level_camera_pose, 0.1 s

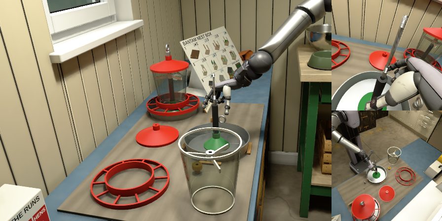R 120 419 975, -39 84 -38, -72 -2 70, 52, tips 13 -5 104, 13 84 105, 5 36 62, -8 34 55. Base. Camera 569, -4 39 92, 100 10 0
R530605494461584462428498570052t500500500i500500500m500500500r500500500 B500500500

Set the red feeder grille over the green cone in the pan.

R532602495461584462428498570052
